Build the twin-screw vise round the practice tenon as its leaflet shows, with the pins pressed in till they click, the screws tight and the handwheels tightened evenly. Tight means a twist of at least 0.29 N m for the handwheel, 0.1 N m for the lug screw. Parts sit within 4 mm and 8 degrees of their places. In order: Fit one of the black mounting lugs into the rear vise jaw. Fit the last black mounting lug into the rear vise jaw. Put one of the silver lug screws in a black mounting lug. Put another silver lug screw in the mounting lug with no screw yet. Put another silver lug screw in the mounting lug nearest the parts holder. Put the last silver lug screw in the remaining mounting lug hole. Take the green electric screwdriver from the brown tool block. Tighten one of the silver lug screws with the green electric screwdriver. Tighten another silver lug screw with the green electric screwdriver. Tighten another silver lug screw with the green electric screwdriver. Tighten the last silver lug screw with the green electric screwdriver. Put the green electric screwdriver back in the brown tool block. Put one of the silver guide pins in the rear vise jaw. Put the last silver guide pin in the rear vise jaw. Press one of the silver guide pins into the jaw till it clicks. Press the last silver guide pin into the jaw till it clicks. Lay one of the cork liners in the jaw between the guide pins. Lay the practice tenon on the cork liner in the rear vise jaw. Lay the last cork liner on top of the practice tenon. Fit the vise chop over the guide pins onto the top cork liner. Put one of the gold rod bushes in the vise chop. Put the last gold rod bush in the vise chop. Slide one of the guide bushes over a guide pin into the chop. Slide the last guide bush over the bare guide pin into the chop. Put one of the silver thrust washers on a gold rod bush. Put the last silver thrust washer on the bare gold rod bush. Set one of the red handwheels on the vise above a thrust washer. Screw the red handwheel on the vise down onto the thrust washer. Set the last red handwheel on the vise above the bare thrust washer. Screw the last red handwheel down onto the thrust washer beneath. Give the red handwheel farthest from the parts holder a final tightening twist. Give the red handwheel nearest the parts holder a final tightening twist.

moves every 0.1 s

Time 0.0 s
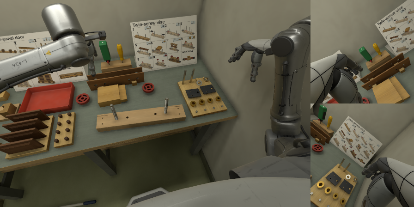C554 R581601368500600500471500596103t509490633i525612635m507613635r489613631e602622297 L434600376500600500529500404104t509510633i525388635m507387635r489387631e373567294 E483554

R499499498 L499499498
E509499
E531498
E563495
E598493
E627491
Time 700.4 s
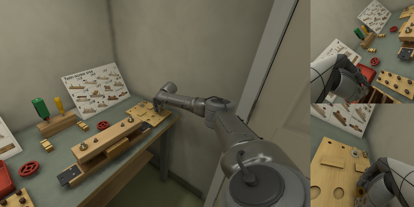C532 R500645464500600500461500592024t515529634i526569636m507570635r489543571e555580365 L367592290500600500535500406000t518455634i526445635m506447635r489455565e351553180 E460531

Rt500502500i500498500m501500500
Rt500506499i500494499m500499499r500500498
Rt501507499i500495499r500500497
Rt500506499i499497499r500500497
Rt500507498i499497499m500498499r500500497
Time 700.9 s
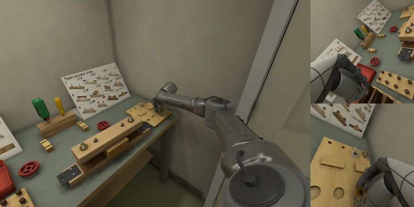C532 R500645464500600500461500592023t515530634i526568636m507570635r489543568e555580365 L367592290500600500535500406000t518455634i526445635m506447635r489455565e351553180 E460531

Rt501508498i499496499m500497499r500500497
Rt501508498r500500497
Rt501508498i499494498m500496499r500500497
R501495499t501508498r500501497
R501488498t501508498r500501497
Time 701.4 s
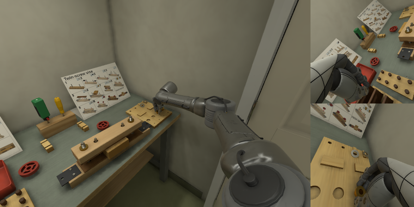C532 R500645464500600500461500592022t515530634i526568635m507569635r489544564e555580365 L367592290500600500535500406000t518455634i526445635m506447635r489455565e351553180 E460531

R500479498
R500472498t501508498i499495499r500501498
R500464498
R500455498
R495450493500499500500t501508499m500497499r499502499e505476503
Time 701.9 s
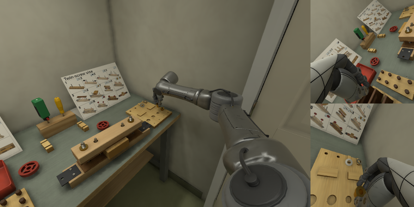C532 R500628464500600500461500592022t515530634i525568636m507569635r489545561e559573366 L367592290500600500535500406000t518455634i526445635m506447635r489455565e351553180 E460531

R490449485500496500500e508475502
R482455475499493500500e509478500
R476464466499490500500t501510498i499494499m500496499e510482499
R471472461499488500500t501511497i499493498
R469476458500488500500t501511497m500495498
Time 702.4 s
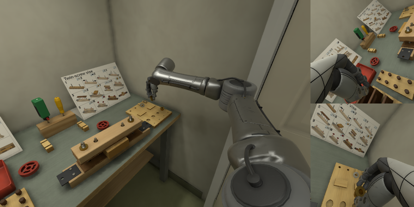C532 R491610451500600500449500586022t515530634i525568636m507569635r488547560e566562365 L367592290500600500535500406000t518455634i526445635m506447635r489455565e351553180 E460531

R468478457499488500500t501511497
R469478457499487500500t501511497
R468479457499487500500t501511497
R467482456499487500500
R466487455499487500500
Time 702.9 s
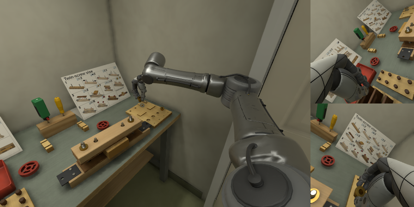C532 R473599428501600501430500572021t515530634i526568636m507568635r488547560e568559365 L367592290500600500535500406000t518455634i526445635m506447635r489455565e351553180 E460531

R466491454499487501500
R466495454499487501500e488502504
R466497454499486500500e485501505
R466499454499486500500
R466500453499487500500
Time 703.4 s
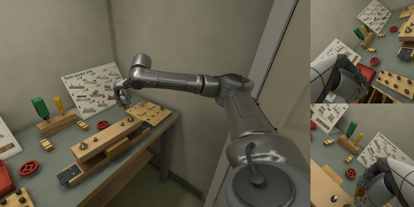C532 R456597405501600500416500554021t515530634i526568636m507568635r488547560e563558367 L367591290500600500535500406000t518455634i526445635m506447635r489455565e351552180 E460531

R466498454499487501500
R467499454500487501500
R467499455500487500500t501510497i499495498m500497499
R467499455499487500500t501509498m500498499
R469499457499487500500t501510498m500497499
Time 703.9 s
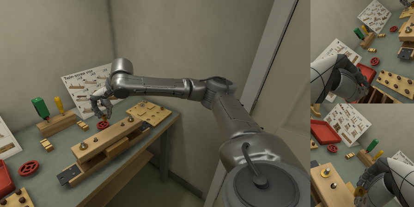C532 R440597385500600500406500535022t515530634i526568635m507569635r488547560e551562369 L367591290500600500535500406000t518455634i526445635m506447635r489455565e351552180 E460531

R472500461500489500500t501508498i499495499
R478504470500491501500t501508498
R487512481t501508498e487509500
R496517492499498500500t501508498e496510499
R500516497e498508499
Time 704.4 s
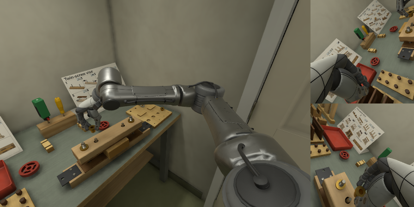C532 R431603372501600500403501523022t515530634i526568636m507569635r488547560e543567370 L367592290500600500535500406000t518455634i526445635m506447635r489455565e352553180 E460531

R501512499
hold
hold
hold
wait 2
R502500500
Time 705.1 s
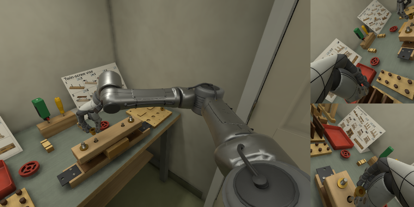C532 R431605372500600500403501523022t515530634i526568636m507569635r488547560e543568370 L367592290500600500535500406000t518455634i526445635m506447635r489455565e351553180 E460531

hold
hold
hold
R501505500499500502500
R502510501498500503500
R502513501
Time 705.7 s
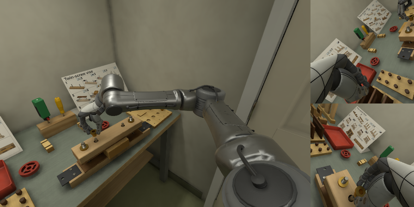C532 R431608372498600498403499523022t515530634i526568636m507569635r488547560e545570369 L367592290500600500535500406000t518455634i526445635m506447635r489455565e352553180 E460531

R502510500499500501500
R501506499
R501501499500500501500
hold
hold
